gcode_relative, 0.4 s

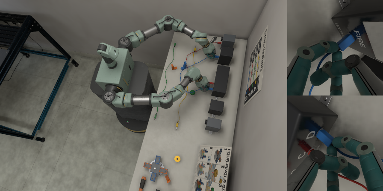R 674 49 51, 49 -5 -87, -87 8 -49, 14, tips 0 28 102, 9 -1 145, -8 -2 144. L 700 338 50, 49 -5 -87, 87 -8 49, 14, tips 0 -28 100, 8 2 144, -8 -1 145. Base. Camera 563 -563 1437, -24 32 -91, 96 19 -19

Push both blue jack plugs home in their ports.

T1 G91 G1 X0.0 Y0.0 Z0.0 A0.0 B0.0 C0.0 S31.2
T1 M100 (thumb) 0.0 -0.1 -1.9
T1 M100 (index) 28.8 14.0 8.1
T1 M100 (middle) -30.7 16.1 9.9
T2 G91 G1 X0.0 Y0.0 Z0.0 A0.0 B0.0 C0.0 S18.3
